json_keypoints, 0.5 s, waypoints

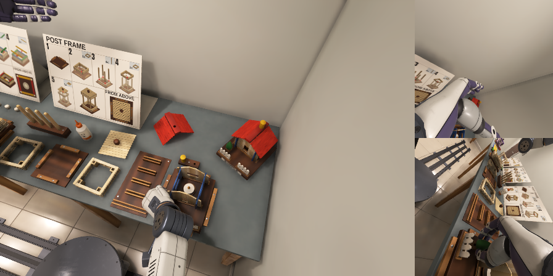R 445 -311 58, 36 -2 -93, 3 100 -1, 20, tips 15 29 124, 24 63 125, 6 63 125, -10 41 61, -22 41 55. L 547 37 542, 18 -98 1, -93 -17 33, 96, tips 15 12 123, 21 -106 124, 4 -106 125, -13 -107 122, -28 -104 102. Base. Camera 328 -521 766, 49 26 -83, 51 -86 3
{"right": {"points": [402.4, -309.2, 170.3, 444.8, -331.3, 58.5, 445.8, -291.7, 58.1], "thumb": [15.3, 28.6, 124.4], "index": [24.1, 63.1, 125.2], "middle": [6.3, 63.4, 125.3], "ring": [-10.0, 41.0, 60.9], "little": [-21.8, 40.6, 55.4]}, "left": {"points": [524.8, 154.7, 540.6, 492.9, 27.1, 561.6, 600.6, 46.5, 523.1], "thumb": [15.0, 12.0, 123.1], "index": [21.1, -105.6, 124.2], "middle": [4.0, -106.2, 125.3], "ring": [-12.6, -106.9, 121.5], "little": [-28.1, -104.4, 102.2]}, "base": [0.0, 0.0, 0.000]}

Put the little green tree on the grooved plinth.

{"right": {"points": [404.8, -307.2, 163.5, 444.6, -324.1, 50.9, 445.0, -299.6, 50.0], "thumb": [16.1, 33.8, 123.3], "index": [23.6, 60.6, 124.5], "middle": [6.2, 61.4, 124.7], "ring": [-10.1, 40.7, 60.9], "little": [-21.5, 40.6, 55.5]}, "left": {"points": [524.8, 154.7, 540.5, 492.9, 27.0, 561.6, 600.6, 46.4, 523.1]}, "base": [0.0, -0.2, 0.000]}
